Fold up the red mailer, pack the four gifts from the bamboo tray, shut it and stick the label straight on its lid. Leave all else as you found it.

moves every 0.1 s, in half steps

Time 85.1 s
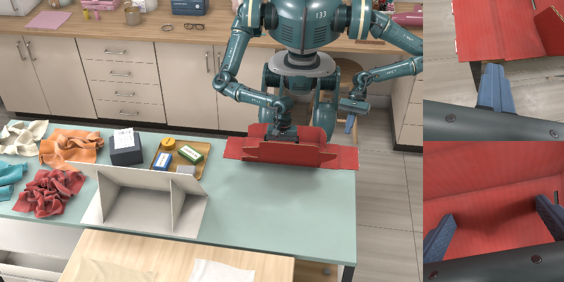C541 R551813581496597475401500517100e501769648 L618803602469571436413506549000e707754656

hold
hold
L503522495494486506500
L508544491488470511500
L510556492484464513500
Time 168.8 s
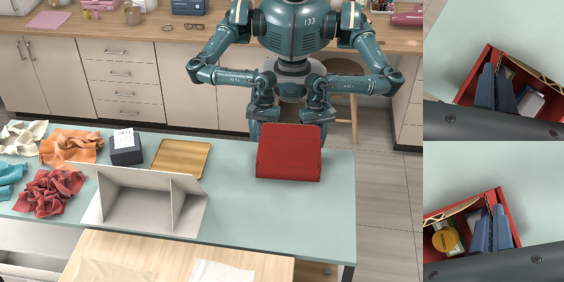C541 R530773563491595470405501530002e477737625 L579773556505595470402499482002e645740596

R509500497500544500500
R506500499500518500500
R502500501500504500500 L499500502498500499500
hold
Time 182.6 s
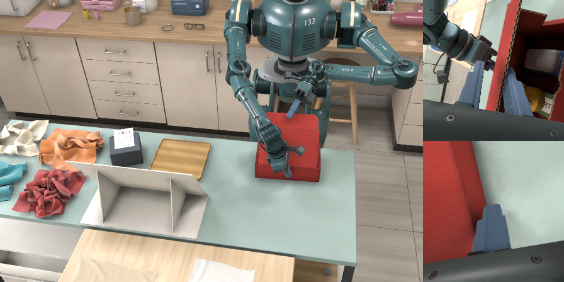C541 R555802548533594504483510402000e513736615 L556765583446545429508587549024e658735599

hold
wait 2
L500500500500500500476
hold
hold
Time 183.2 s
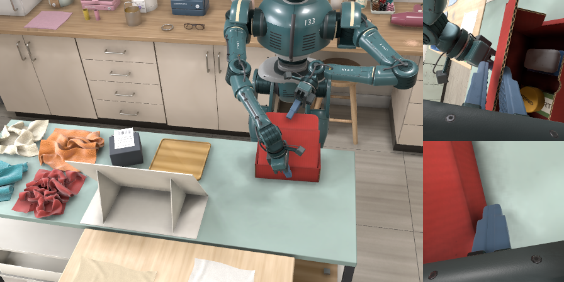C541 R555803548533594504483511402000e513736615 L556765583446545429508587550010e658735599

hold
hold
hold
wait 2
R500498507504498501500 L499502497479500503500
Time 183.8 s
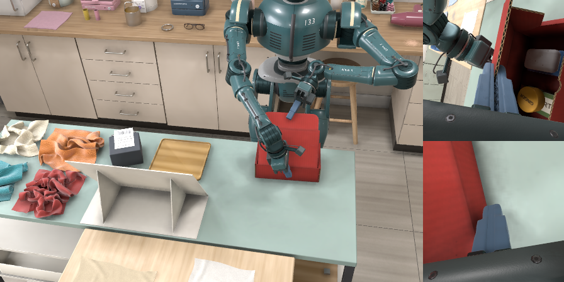C541 R555803548533594504483511402000e513736615 L556765583446545429508587549002e658735599

R501496513507498500500 L499502494460500507500
R502496511 L499506497451500509500
R498496503502500501500 L498510499453500510500
L499512502454500508500e490542508
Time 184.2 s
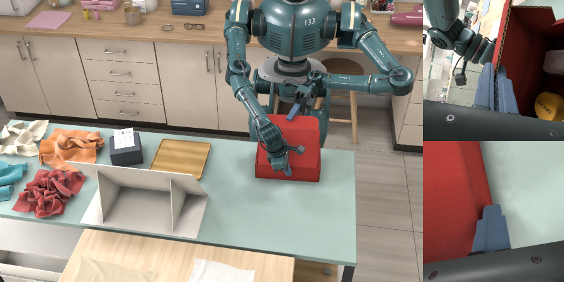C541 R555802550533594508484514402000e513735615 L556767582444518419503598520002e657744601

L500512500456500509500e488536507
L499512497457500507500
L498512499460500507500
L499512497461500508500
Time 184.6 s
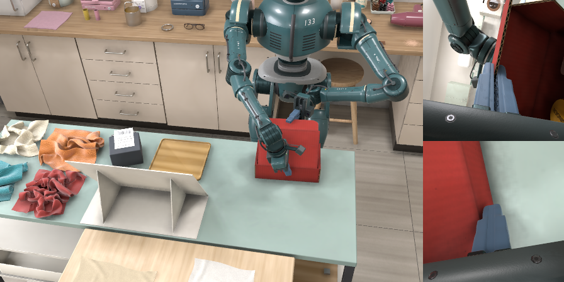C541 R555802549532594508484514402000e513735615 L556770582444490418498599489002e654752603

L499514497465500506500
R502502501 L498520496
R502504501 L497528493500500500500e493506500
R503506502 L498538489514500497500
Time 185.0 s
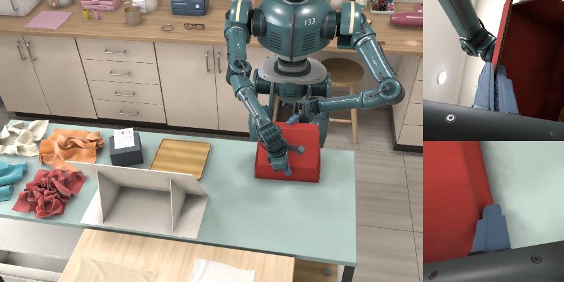C541 R555802549532594507484513402000e514735615 L556772582445475421495596473002e652756604

R505510503 L499544487522500495500
L499540487523500494500
hold
L498522484513500494500
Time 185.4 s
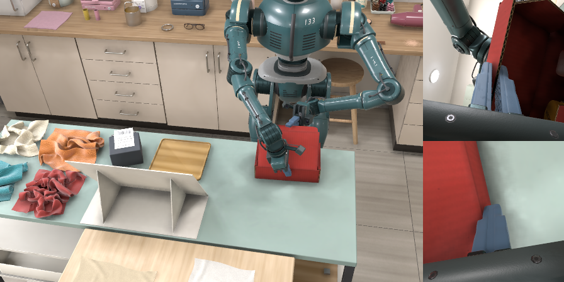C541 R554802548532595506483512402000e514735615 L556776582445479420495597478007e652757604

hold
hold
L498520484513500494515
hold
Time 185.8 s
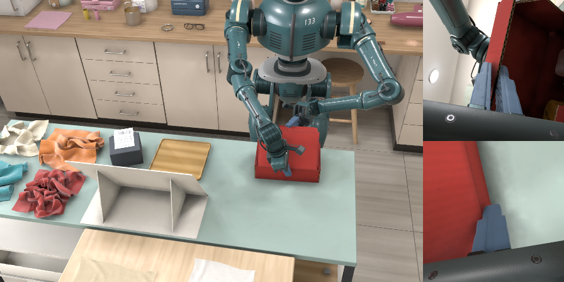C541 R555802549532594506484512402000e514735615 L556777582444480419496598479015e652757604

hold
hold
hold
hold
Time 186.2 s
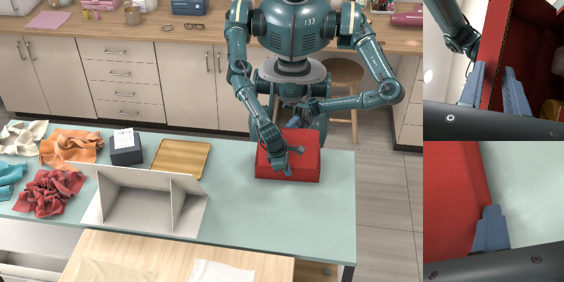C541 R555802549532594507484513402000e514735615 L556778581444483419497598482022e652757604

R505512503498498499500 L500516493514500497510
R507516500496498499500 L500528493528500494518
R506516499494500501500 L501534496542498491500
R506514502494500501500 L502530501550498490510e512478493
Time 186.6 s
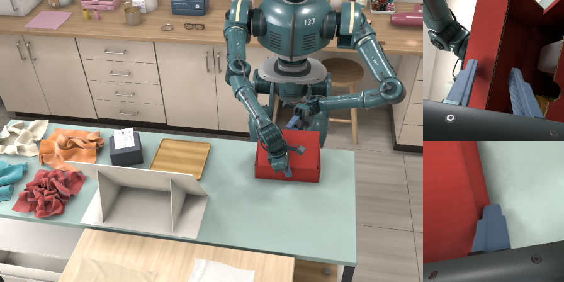C541 R555803548532595504484510402000e512735615 L556781580444497417499600497041e653756605

R504514501492500502500 L503528507555500489500e511468490
R506516502 L502524508553500489500e511468490
R506516502497500501500 L501516506535500494500
hold
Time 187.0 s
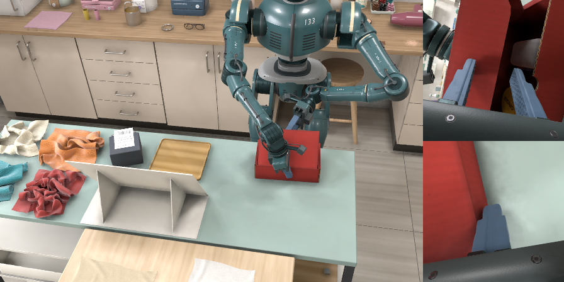C541 R555804548531595500484506401000e509735615 L556785582445526421504596528045e655751603

L501504498506500499500
hold
hold
R502506497492500502500 L502518504514500497506
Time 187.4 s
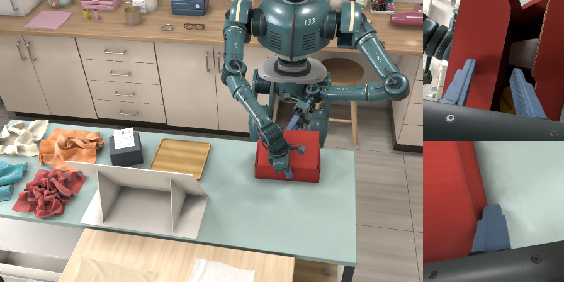C541 R556804548531595500484505401000e509735615 L556785582444527421504595529044e656751603

R502510494483500503500 L502534511525500495510
R502512494482500502500 L502540511528500494500
R502512494484500502500 L501536510522500495500
R502514494484500502500 L502534508518498495500
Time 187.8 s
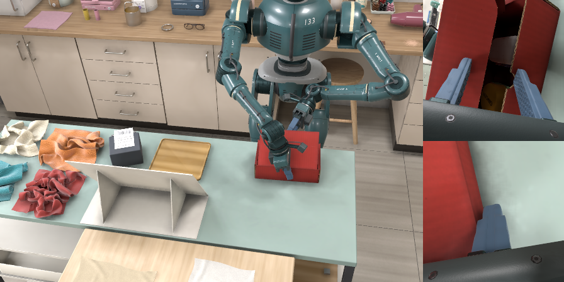C541 R556805547529595489484494401000e504734616 L557792585445540427507590544054e656751603

R503514495484500502500 L502532508514498497500
R503514495484500502500 L503530509513500499500
R503514495487500501500 L502526511511500498500e498502499
R503518495489498502500e498496499 L503518509508500498503
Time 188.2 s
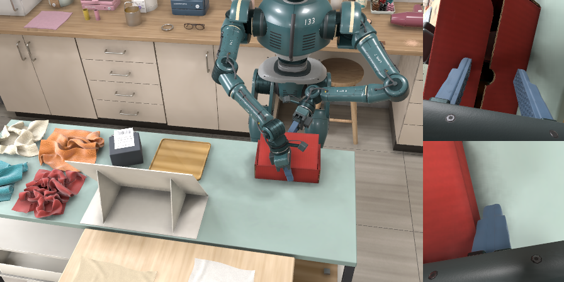C541 R556806545528594480484484403000e501733616 L557797588446546430508586550054e656753604

R504520493489498502500 L503510507505496496506
R505518496 L506500509504480486500
L508492510505462474500
R503518499 L511482512506452466500
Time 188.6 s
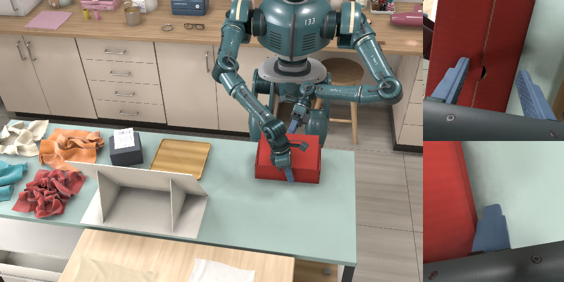C541 R557807545527594478485481403000e502732616 L558798590461553425508584554060e648756602

L513472513509454465500
L510450511515472474500e432490487
L503434499520488487500
L496448466522498493500
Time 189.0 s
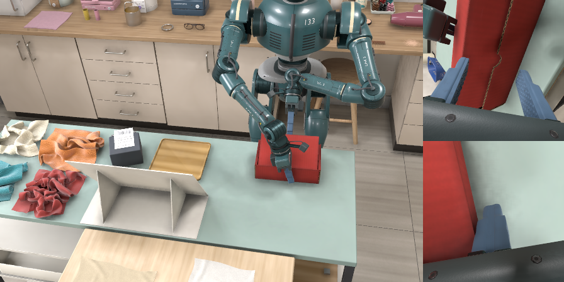C541 R557808545527594477485481403000e502732616 L560790592487563424510578562060e634755599

L491478444520500494500
L493508457514500497500
L497530486507500500500
L501540503504500501500
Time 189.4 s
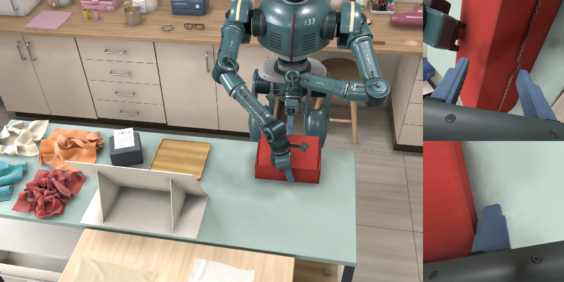C541 R557808545527594477485481403000e502732616 L559788584489573432511569572060e636753599

L501542506503500499500
L501540506504500501500
L501542506506500499500
L501542506506500499500
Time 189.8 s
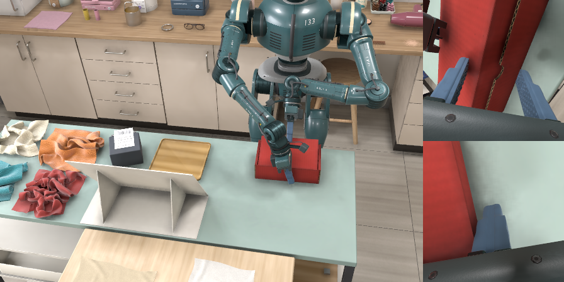C541 R557808544527593477485480403000e502733616 L559796585490575434511567574060e637757600

L501540506506500499500
L501526506506500499500
hold
R500500500
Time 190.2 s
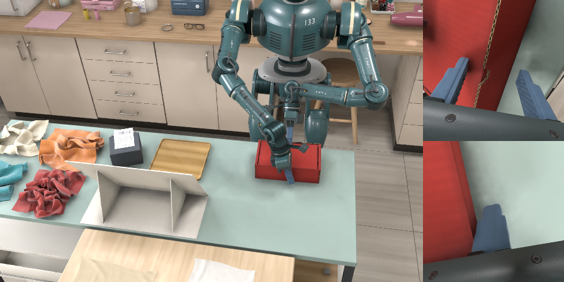C541 R557809545527593476485480403000e501733616 L559802586490576436512565575061e637759602

L500502500
hold
hold
R488452500508500498500 L514464504503500499480e511478490
R474408500517500497500 L532428506506500499500
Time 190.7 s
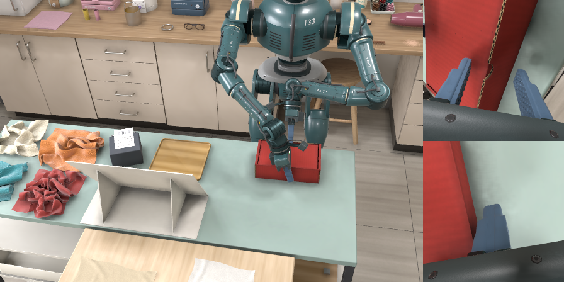C541 R555803544528594480485484403000e501731616 L561797586490577437512564576050e638757601

R443400506514500497500 L553416504507500500500
R417424517508500498530 L570428498511500498460
R399444529499502502500 L579438485519500496460
R402454543490502508500e398446546 L581446475525500495500
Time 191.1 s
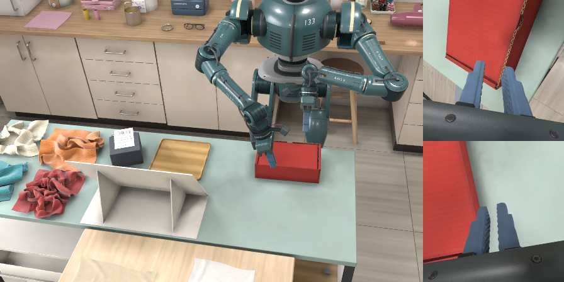C541 R538787549527594482484486402016e486722620 L576782585491584446513555583018e651748600

R419468562481504514500e402434558 L574456465532500492500
R439480575475506517500 L565464459536500493500
R449488589470508521500 L563468451542498491500
R451486597465508525500 L567466446546498492500
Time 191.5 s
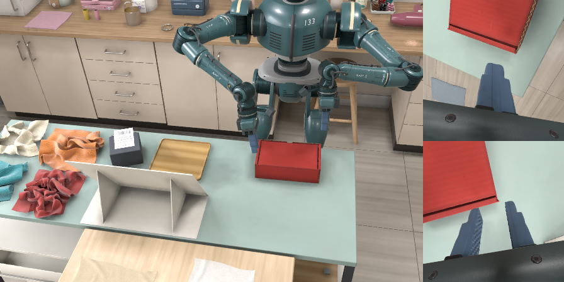C541 R524783565513592462483464408030e467709633 L590775577496596471515529594000e664740604

R451486604464508526500 L551474459537500495500
R450486606462508525500 L525486480
R450486606462508525500 L505498496504500498500
R448486605461508527500e445542562
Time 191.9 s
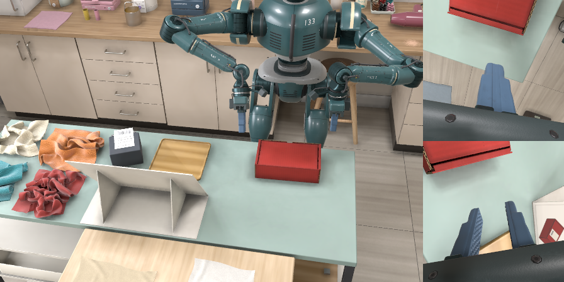C541 R513780587495578437487437423030e455705647 L595772573497599483515517597000e666737604

R462488576471508519500e459546545
R481494536485504509500
hold
L500502500
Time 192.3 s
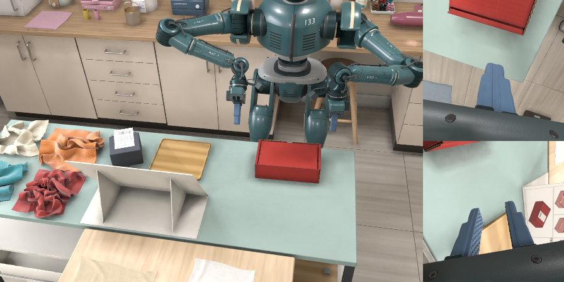C541 R510779594489570430489429431030e449711653 L595772573497599483515517597000e666737604

hold
hold
hold
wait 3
B500498500
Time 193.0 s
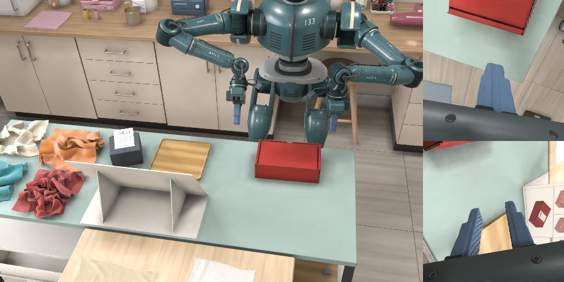C541 R509779594489571430489429430030e449711653 L595772573497599483515517597000e666737604

B499494500
B499489500
B499485500
B499481500
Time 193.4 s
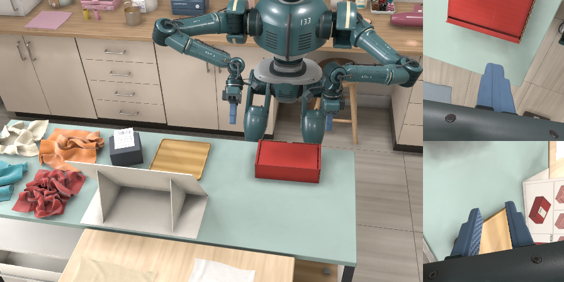C541 R505779595489571430489429430030e445711654 L590772574497599483515517597000e662737605

B498477500
B498474500
L499498502 B498471499
B498468499
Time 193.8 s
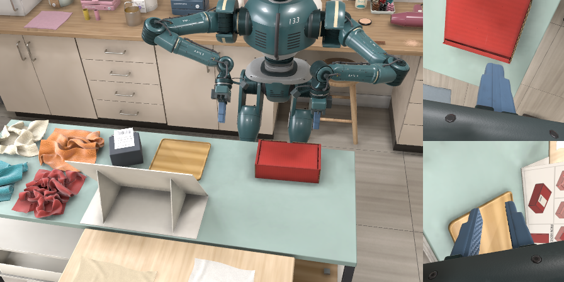C541 R494779599489571430489429430030e435711657 L579772577497599483515517597000e652737608

B498466500
B498464500
B498463500
B497461499
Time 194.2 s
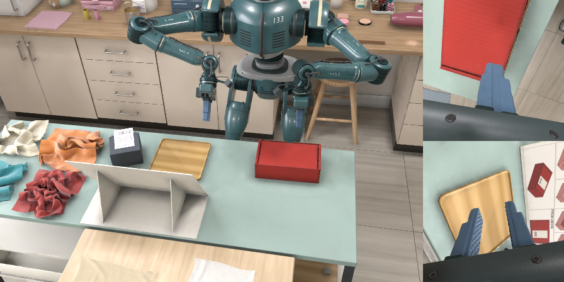C541 R479779602489571430489429430030e420711661 L564772581497599483515517597000e637737611

B497461500
B497461500
B498461500
B498461499
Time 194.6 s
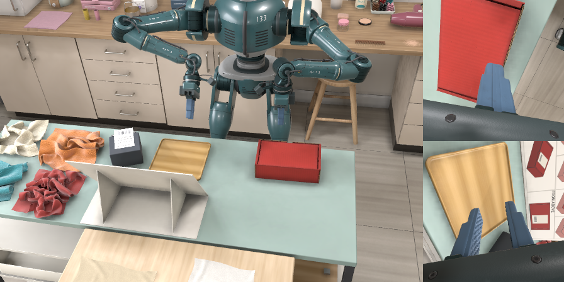C541 R462779607489571430489429430030e404711665 L548772585497599483516517597000e621737616

B498463499
B498465500
B498467500
B498470500
